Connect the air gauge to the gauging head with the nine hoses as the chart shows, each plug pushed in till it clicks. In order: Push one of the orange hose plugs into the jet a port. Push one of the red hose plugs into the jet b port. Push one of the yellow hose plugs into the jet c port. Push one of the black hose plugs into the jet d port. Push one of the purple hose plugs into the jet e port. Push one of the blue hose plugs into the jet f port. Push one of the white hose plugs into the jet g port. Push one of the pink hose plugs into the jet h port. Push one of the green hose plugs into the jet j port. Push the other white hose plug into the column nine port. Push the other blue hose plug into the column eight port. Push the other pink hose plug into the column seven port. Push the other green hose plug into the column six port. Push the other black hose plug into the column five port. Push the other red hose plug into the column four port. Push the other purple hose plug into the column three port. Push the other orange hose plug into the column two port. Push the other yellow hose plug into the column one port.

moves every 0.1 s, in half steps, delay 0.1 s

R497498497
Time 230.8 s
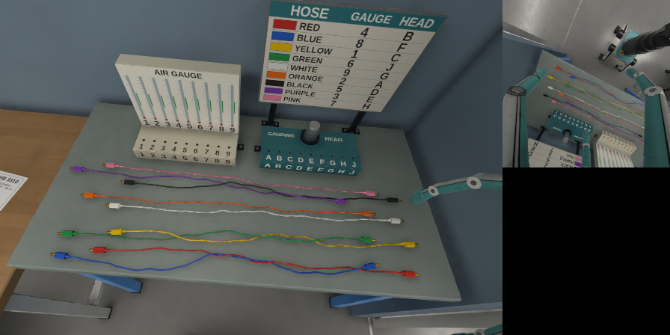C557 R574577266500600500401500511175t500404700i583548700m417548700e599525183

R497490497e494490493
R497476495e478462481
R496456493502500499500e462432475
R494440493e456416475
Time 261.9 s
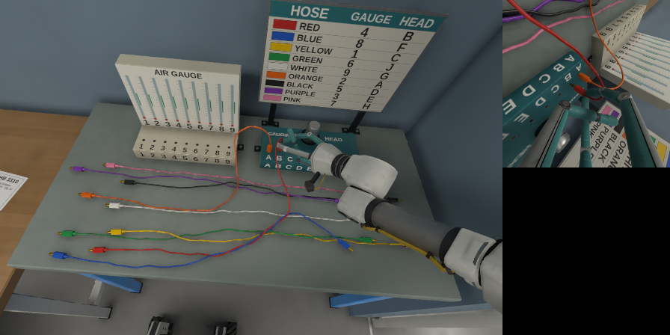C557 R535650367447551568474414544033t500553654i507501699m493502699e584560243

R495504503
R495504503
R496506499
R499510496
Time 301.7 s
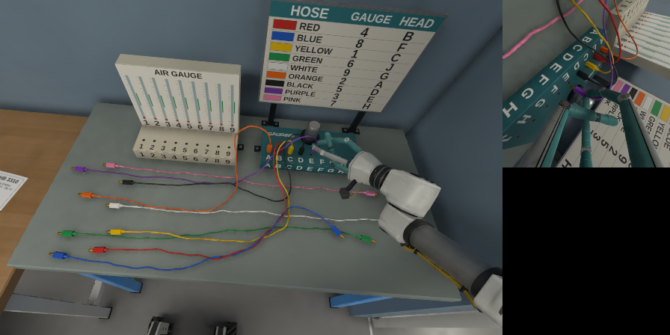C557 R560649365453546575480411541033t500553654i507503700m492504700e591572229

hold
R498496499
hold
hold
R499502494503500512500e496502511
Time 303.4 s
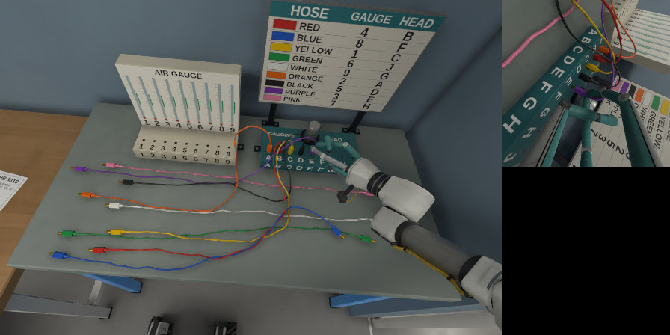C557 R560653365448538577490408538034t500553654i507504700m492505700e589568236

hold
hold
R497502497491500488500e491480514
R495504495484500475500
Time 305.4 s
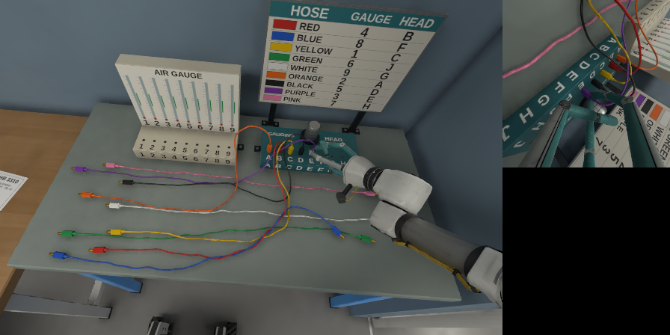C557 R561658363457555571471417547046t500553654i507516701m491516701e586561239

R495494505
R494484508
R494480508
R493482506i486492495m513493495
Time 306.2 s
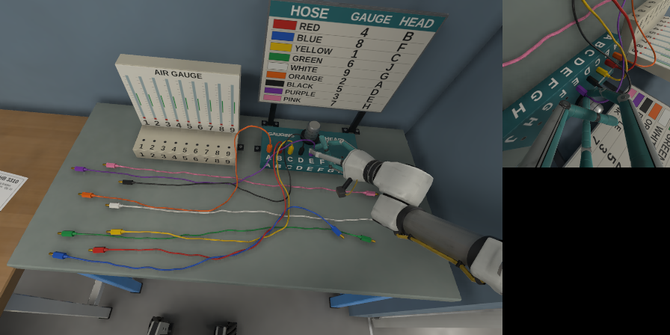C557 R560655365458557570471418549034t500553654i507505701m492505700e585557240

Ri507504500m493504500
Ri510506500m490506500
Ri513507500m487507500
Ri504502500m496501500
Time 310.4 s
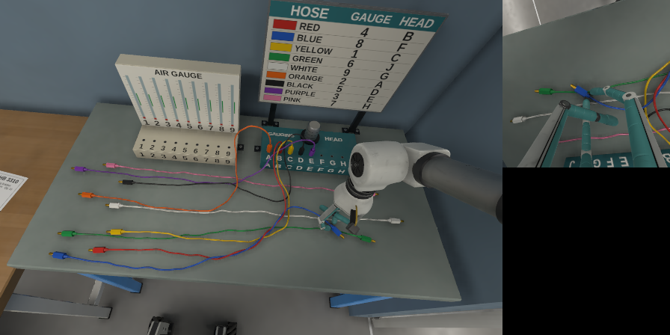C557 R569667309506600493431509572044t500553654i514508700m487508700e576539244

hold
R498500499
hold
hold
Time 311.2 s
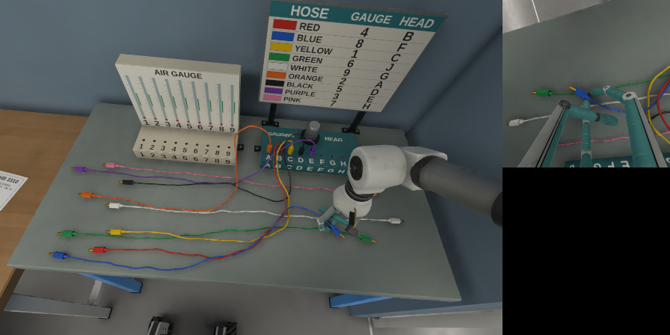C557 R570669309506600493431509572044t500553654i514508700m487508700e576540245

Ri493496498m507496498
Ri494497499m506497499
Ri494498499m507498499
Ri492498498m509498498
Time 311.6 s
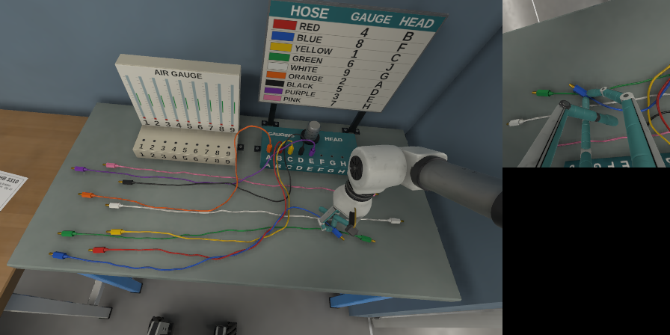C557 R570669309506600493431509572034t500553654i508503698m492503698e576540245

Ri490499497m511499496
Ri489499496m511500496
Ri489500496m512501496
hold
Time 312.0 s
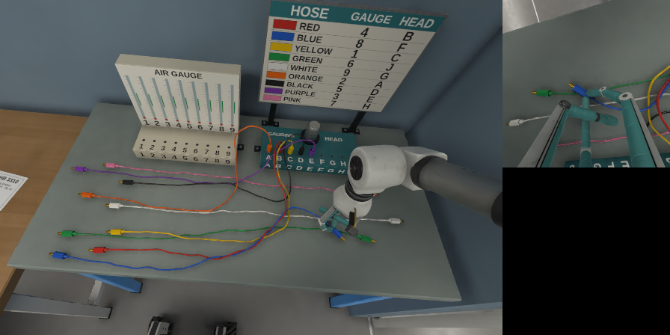C557 R570669309506600493431509572033t500553654i508503698m493503698e576540245

hold
hold
R498488499502500500500
R499476502504500501500
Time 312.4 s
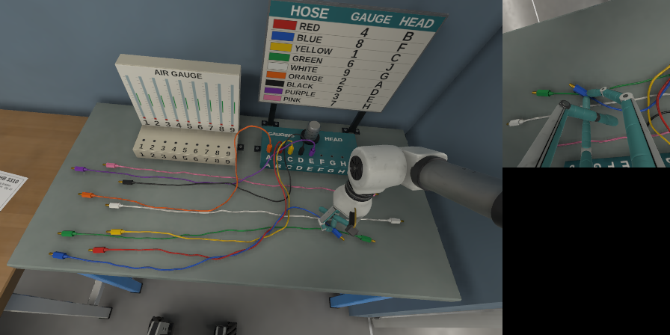C557 R570669309506600493431509572033t500553654i508504698m494504698e576540245

R500456508510502510500
R504438516519506518500
R508422525532510532500
R510414535544514541500
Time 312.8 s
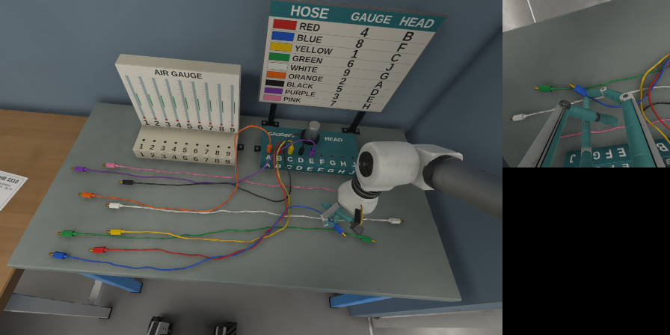C557 R570663311501600499432501573033t500553654i508504698m494504698e579539238

R511418547554516549500e583614353
R509428557559516552500
R508446572561516552500
R506460579561516550500
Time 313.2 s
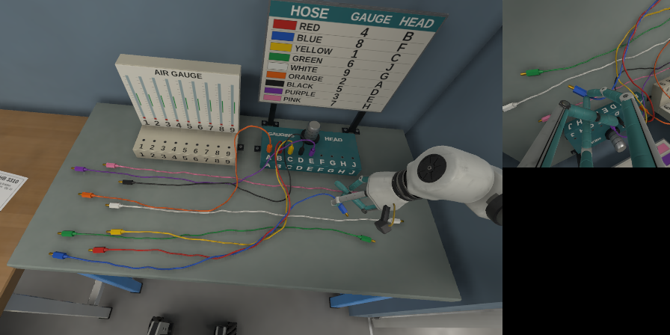C557 R570649321476592529443462573033t500553654i508504698m494504698e592554214

R503476577557514544500i495496499m503495499
R502488571552514537500
R503496565546512532500
R501504559542512529500
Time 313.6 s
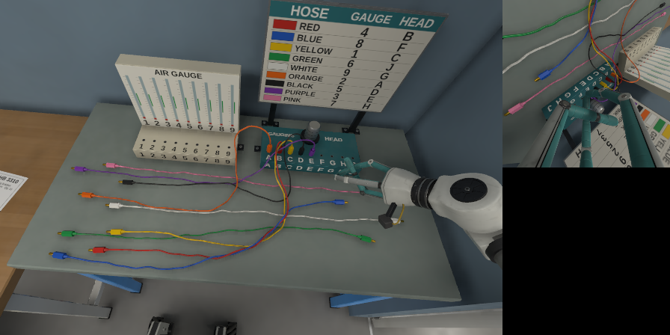C557 R570642337456567560465426557029t500553654i505501698m495502698e596573206

R500512555539512526500
R500518551536510522500
R495520550534510521500
R491526551531510519500
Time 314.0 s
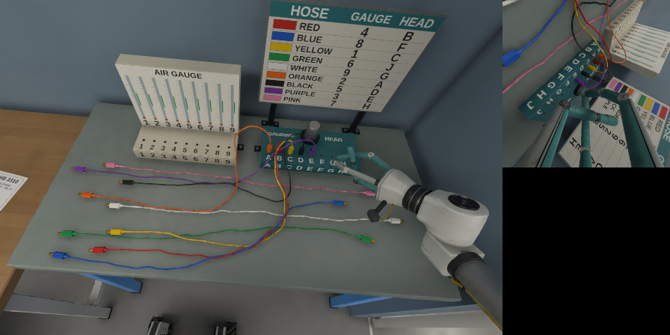C557 R570642349451543575481410540029t500553654i505500698m495501698e596576209

R488532554529508520500
R488534556526508516500e464458638
R494530553519508510500e454452646
R497522542511508504500e452458628
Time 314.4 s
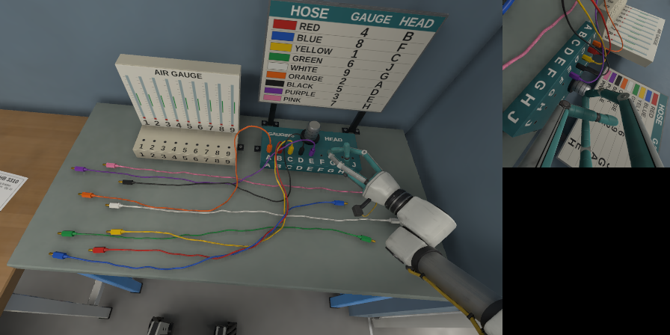C557 R569646358449523583495403524029t500553654i505500698m495501698e593574225

R500510527e460472591
R499504513e473486560
R497500505
hold
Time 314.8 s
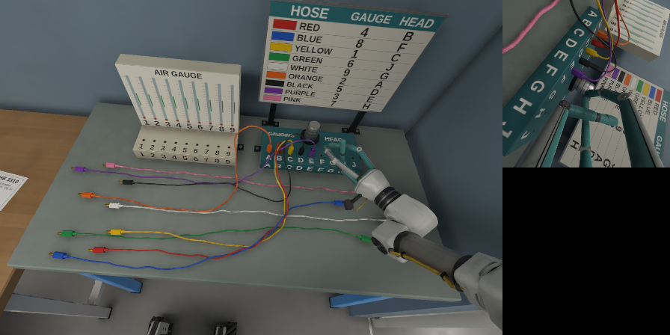C557 R569649365451518586497402519029t500553654i505500698m495501698e586567242

hold
hold
hold
Ri505505501m495505501
hold
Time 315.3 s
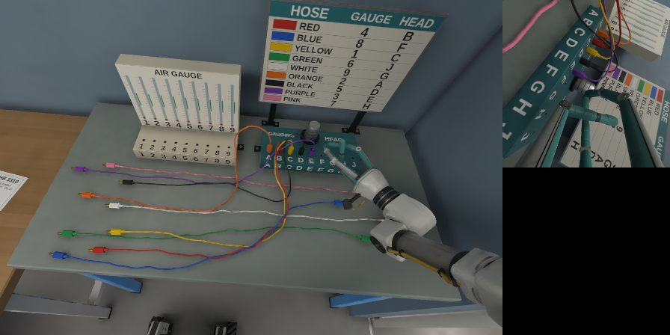C557 R569650365452518586497402519029t500553654i505501698m495501698e585567243

Ri505505501m494504501
Ri505504501m495503501
hold
hold
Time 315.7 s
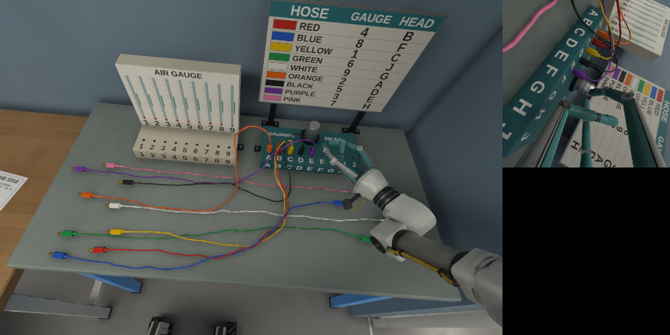C557 R569650365452518586497402519041t500553654i512507699m488507699e585567243

R498496499502500500500
hold
hold
hold
hold
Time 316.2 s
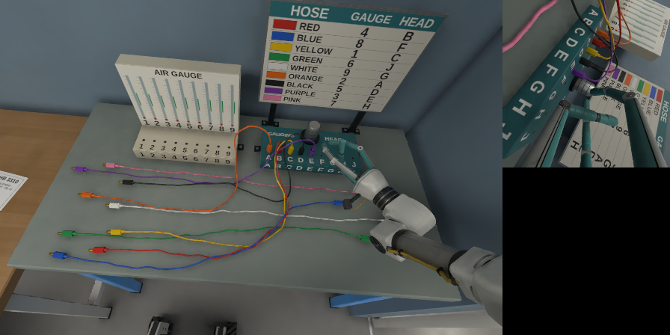C557 R569650365452518586497402519043t500553654i513508699m487507699e585567244

R501492494
R501484487498498499500
R507470478492494494500
R509458469483490490500
R511446460471482480500
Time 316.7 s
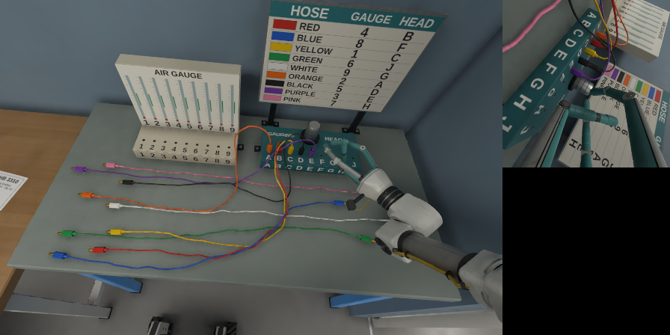C557 R570647363450521584495402521043t500553654i513508699m487507699e586565242

R512440454460474470500e461386511
R511440450452468460500
R507444449448466454500e421378549
R499452449447464449500e421398547
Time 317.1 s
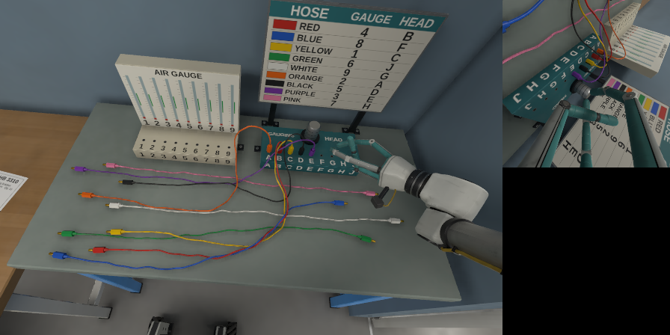C557 R571640354445549568473413541043t500553654i513508699m487508699e581546241

R492464446449464446500e428422543
R484480448450462444500e426438546
R478492450452462441500e427450548
R471504453455462439500e432462544
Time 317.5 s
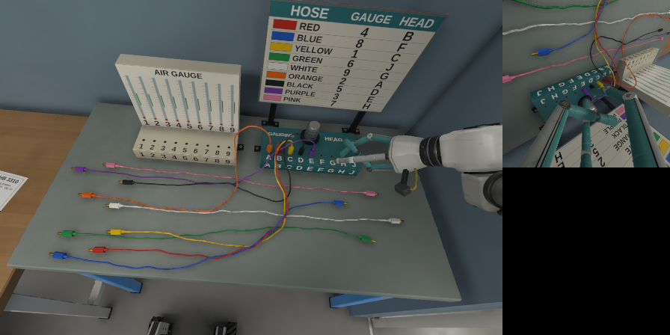C557 R571637343455581537439442553043t500553654i513508699m487508699e568528247

R465514457459462438500e454480533
R464524461462460435500e474498529
R467532463466460432500e486514530
R470540466471460429500e490524535
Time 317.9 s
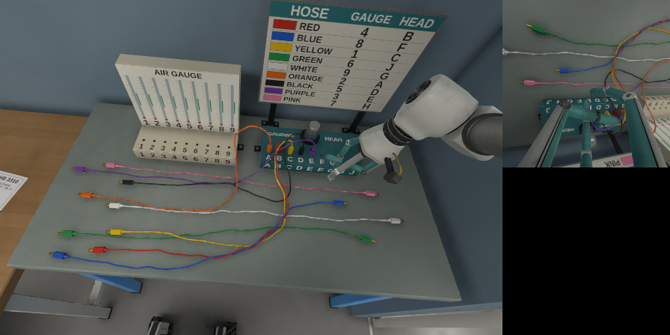C557 R567642334484598508413483545043t500553654i513508699m487508699e558522252

R472546469475462428500e491538543
R477552472479462429500e492550553
R482558477482464432500e493564559
R490556484489470443500e496566554
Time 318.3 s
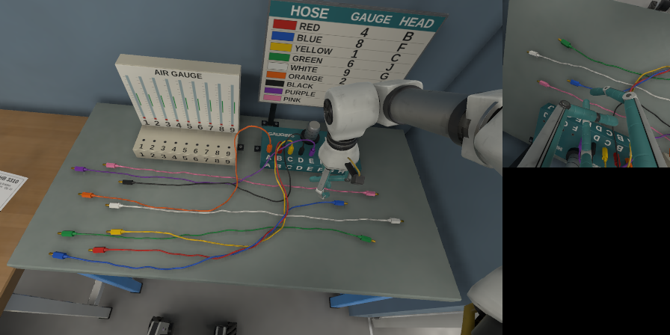C557 R565651328526596494407527523043t500553654i513508699m487508699e556527258

R495552489494478456500e497564548
R502538491498486472500e501548531
R502526491498492484500e505538519
R503514495e512530507
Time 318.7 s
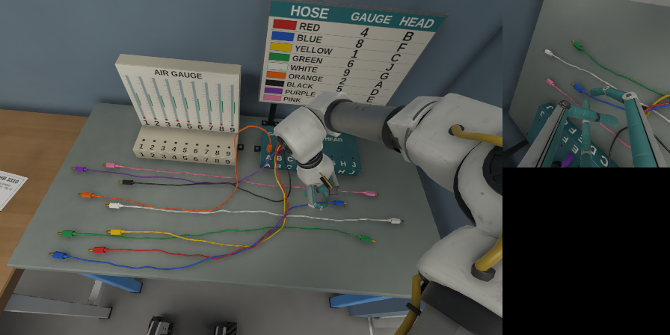C557 R566659326550587495414550510043t500553654i513508699m487508699e555536267

Re515522501
hold
hold
hold
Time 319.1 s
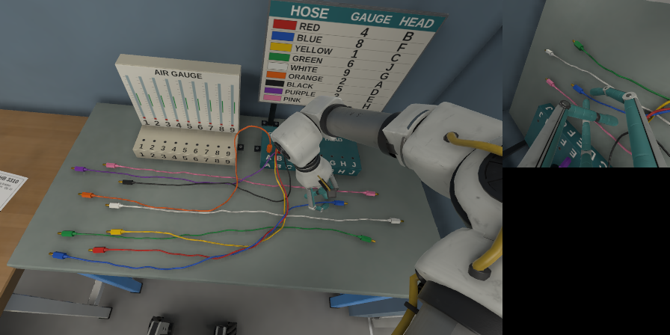C557 R566660326551586495415552509043t500553654i513508699m487508699e557540267

R502502500e512512497
R511506502500498502500e521524495
R524516507500496502500e533536490
R535524510501494504500e533538490
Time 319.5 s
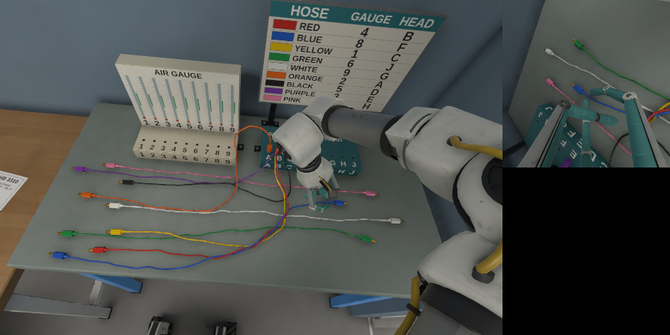C557 R567661326551586495415551509043t500553654i513508699m487508699e558541267

R536528512501494504500e527538494
R533528511501494504500
R522528507
R513526503
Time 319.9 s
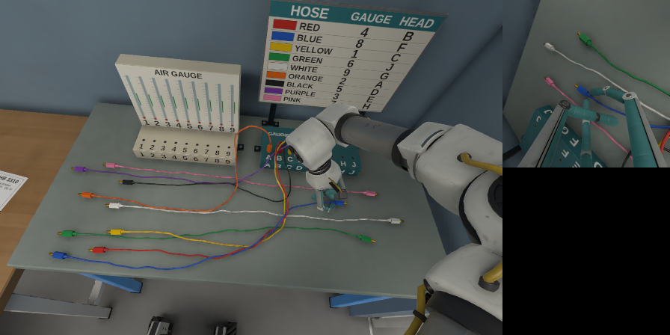C557 R574667329549587497413549506043t500553654i513508699m487508699e563547265

R504520501500498500500
R500512500
hold
hold
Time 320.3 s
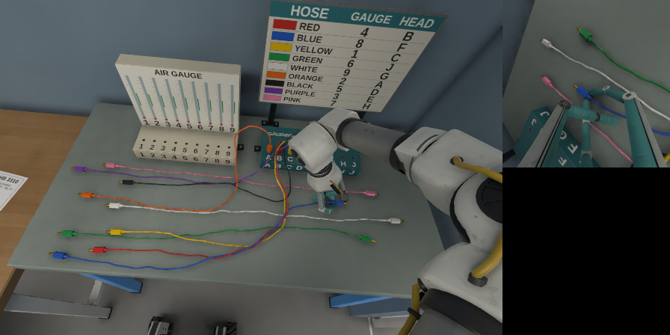C557 R575670329549587497413549505042t500553654i513507699m487507699e563549266

R500502498i501501501m499502501
Ri502502502m498503501
Rm498504501
Ri502504502m497505502
Ri503505502m496505502
Ri488496498m512496498
Ri481492495m518492496
Ri484493496m516492496
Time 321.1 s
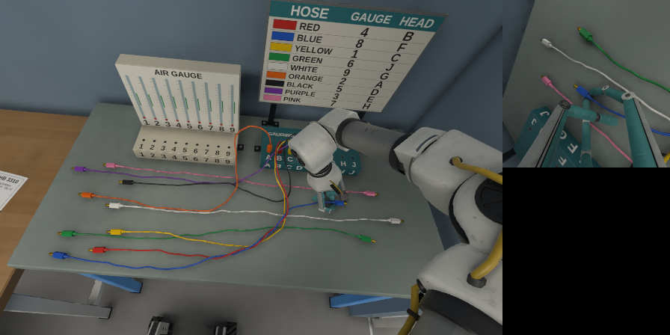C557 R575670330549587498413549505040t500553654i511506700m489507699e563549266

Ri488499497m511498498
Ri488502497m511501497
Rm511502497
Rm511501497
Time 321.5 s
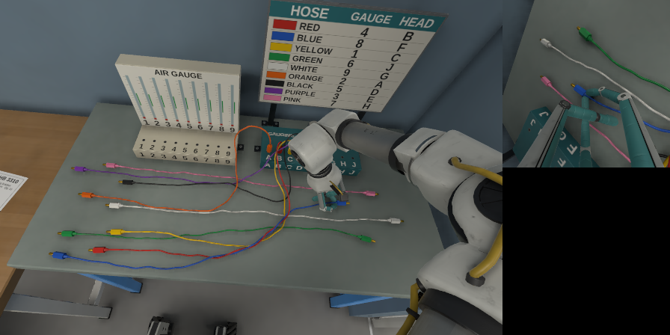C557 R575671329549587498413549505033t500553654i507502700m492502700e563550266

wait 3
R498492499
R498482500501502504500
R501466504501508512500
R504450507503516524500
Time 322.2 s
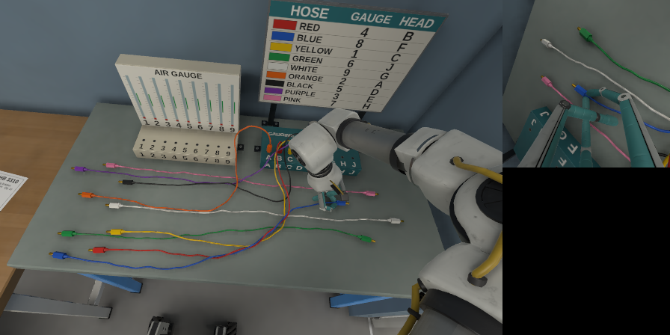C557 R575670329549587497413549505034t500553654i507503700m492504700e564549266

R507438511507526537500
R509432512509532549500
R511432514511538557500
R512434518514542562500e556532440
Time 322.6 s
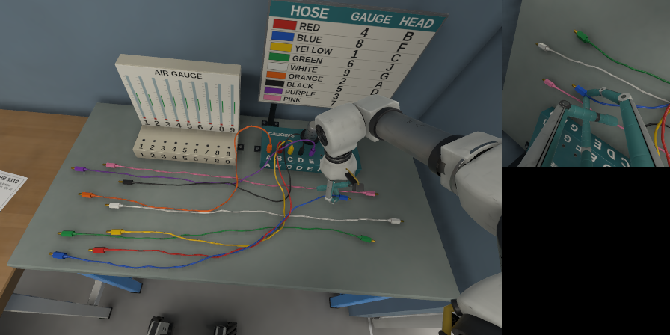C557 R575661331530595495406530518034t500553654i507504700m492504700e571549258

R511440520519544563500e552536441
R509444522523544564500e546532442
R506450525529544563500e544532441
R503454530532544560500e541532437
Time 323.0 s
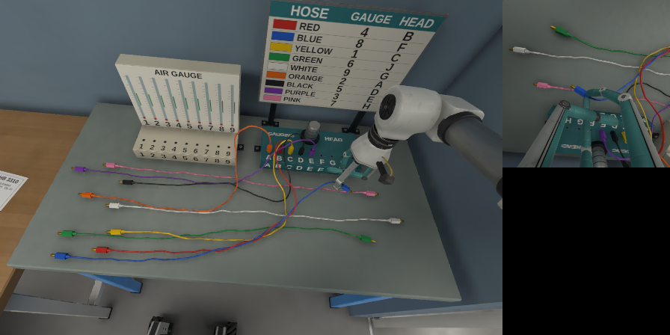C557 R575651335491600502410491544034t500553654i507504700m492505700e581554247

R500462535536544559500e539536438
R496470538538544557500e538546436
R493484543541542554500e535548437
R490494545545542553500e531552439
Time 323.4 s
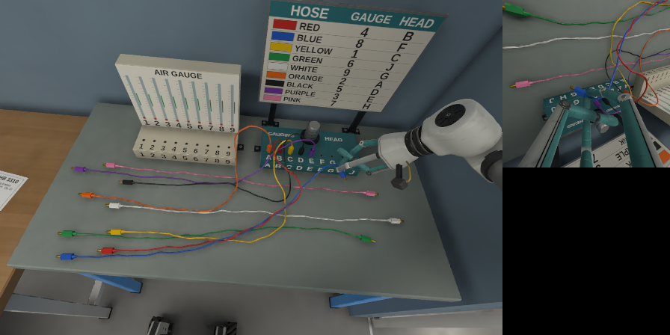C557 R573644343461588528435452559034t500553654i507504700m492505700e587559235

R487508548548542548500e528562444
R487520548549542544500e524568451
R488528544543536535500e516566470
R488530538535528527500e506546492
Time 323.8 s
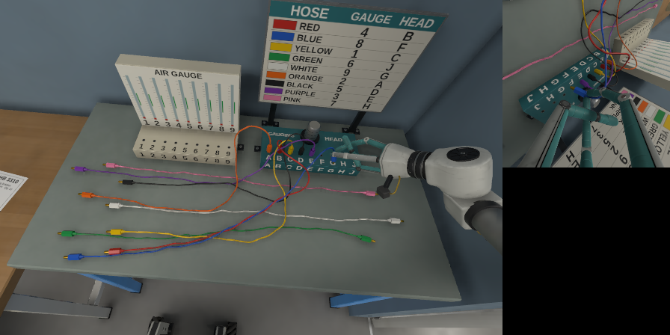C557 R570643355449561561468421553034t500554654i507504700m492505700e592568226

R487532534525520519500e498526519
R488530529517514510500e491504533
R491524523e488496538
R493512514504506501500e492496528
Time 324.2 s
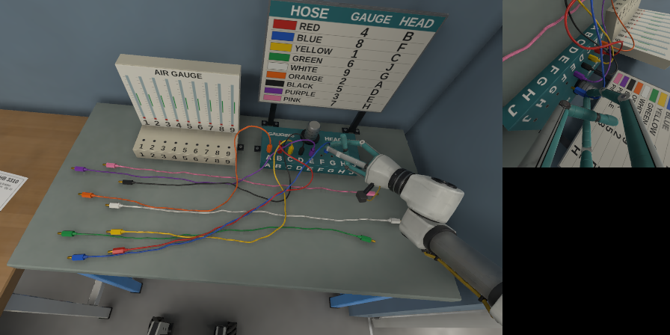C557 R569646362451544575486411542034t500553654i507504700m492505700e592573226

R495504505e494494520
R496498501e497496515
Re496496511
hold
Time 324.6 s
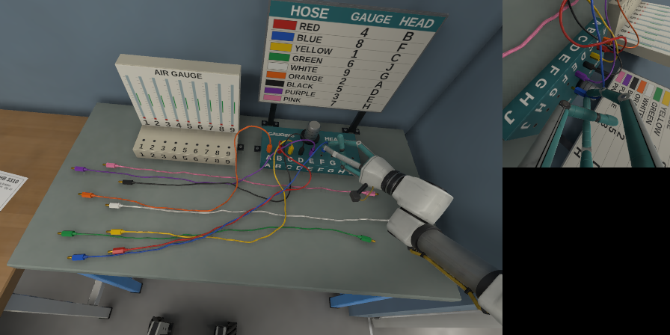C557 R569649365453541578488409540034t500553654i507504700m492505700e591571229

hold
R498498499
hold
hold
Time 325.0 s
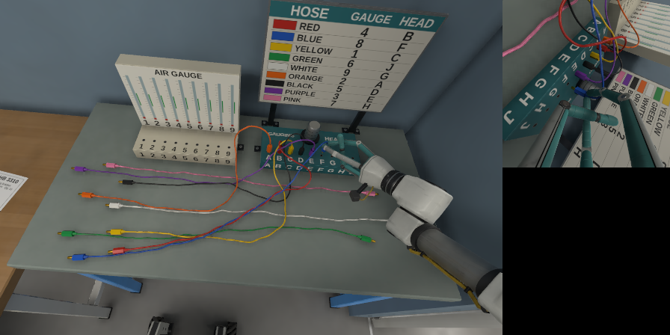C557 R569649365453541578488409540034t500553654i507504700m492505700e591571230

R497498495489500505500
R498500492478500509500e479458542
R500500492479500509500e479460544
R501500496
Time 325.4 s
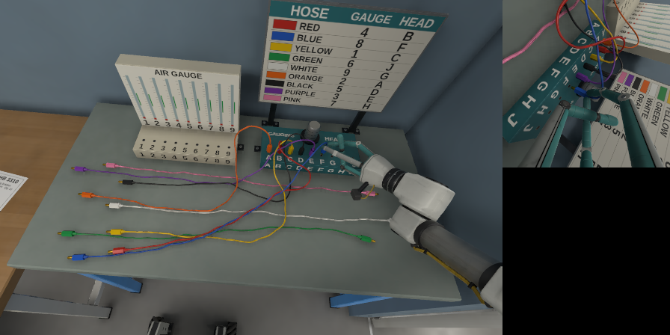C557 R569650364451545575491412547034t500553654i507504700m492505700e590568232

R500502498
R498502500
R497504503
R497504503
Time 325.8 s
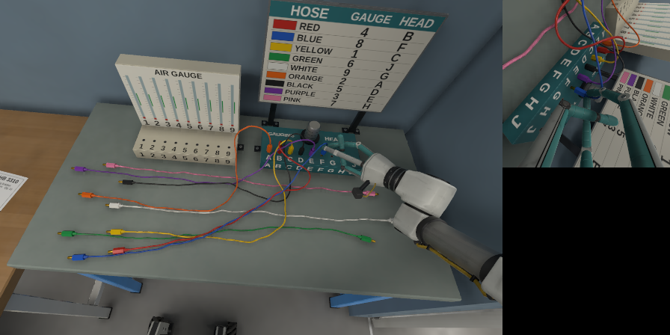C557 R569651364451547573492414550034t500553654i507504700m492505700e588565235

R498506499
R499508496
hold
R499506496e493498514
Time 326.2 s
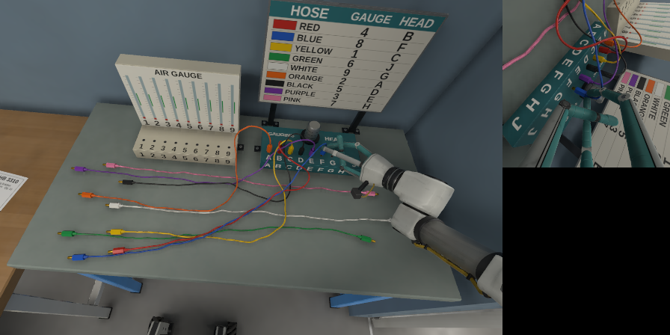C557 R569653364451547573492414550035t500553654i507504700m493506700e588566236

Re493500516
hold
R497502497
hold
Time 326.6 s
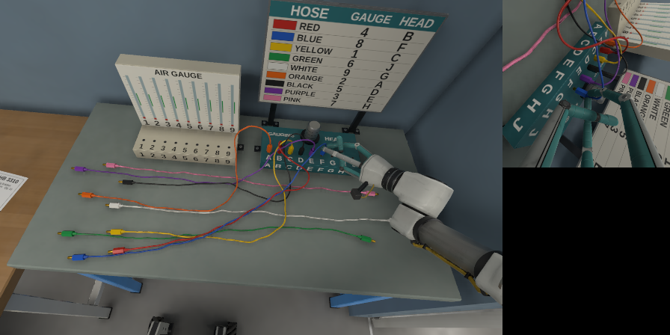C557 R569653364450547573492413550036t500553654i508505700m493508700e588565237

hold
R497502495499500486500
R496506493498498474500
R496510493498498466500
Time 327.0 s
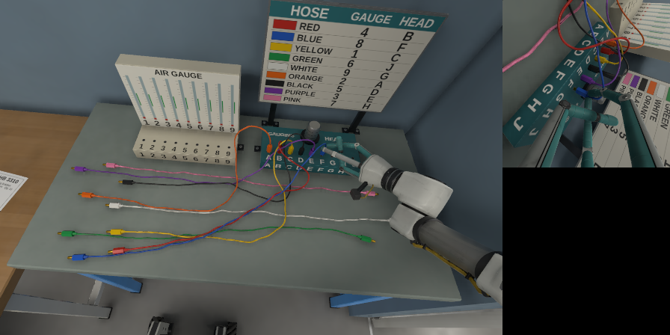C557 R569653364452548573489414550037t500553654i508506700m493509700e588565237

R498516492498498466500
R500524492497500476500
R503528493
R503532493
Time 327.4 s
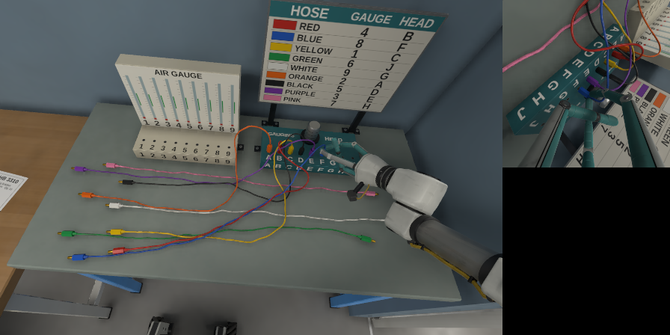C557 R569655363460556573474417550041t500553654i508511700m493512701e588563235

R503534493i488491496m511490496
R504532491i489487495m511487495
Ri488489496m511487496
R506528490
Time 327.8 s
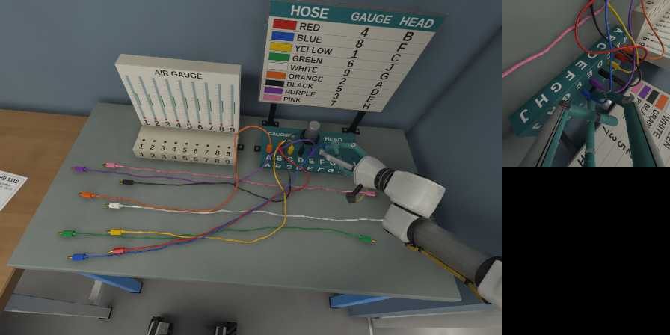C557 R569657363460556573474417549047t500553654i508516701m492517701e589564235

R506526490
Ri488486495
hold
R501518494
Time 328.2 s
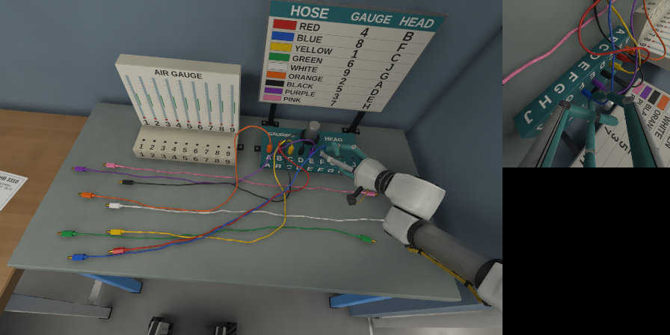C557 R570658362460556573474417549048t500553654i507517701m492518701e589565234

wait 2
R498506499
R495494503
R494484508
R494480508
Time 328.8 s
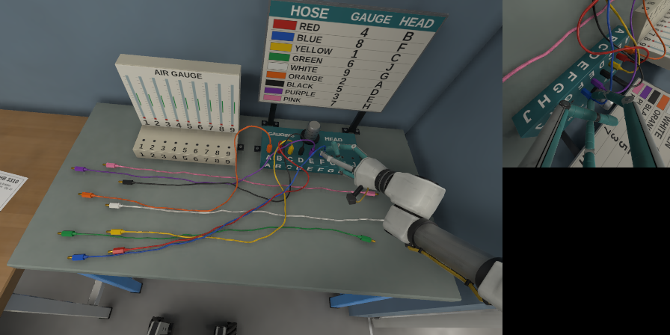C557 R570658363461556573474417549046t500553654i507515701m492516701e589564235

R493482506i488495496m511493496
R494488501500500498500i488499496m510498497
Ri489502497m510501497
hold
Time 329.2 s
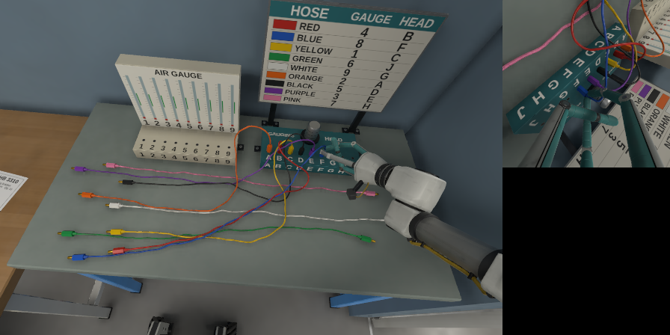C557 R569655364461557572473418551036t500553654i507506700m492507701e588561236

hold
Ri507504500m497502500
Ri510506500m495503500
Ri513507500m494504500
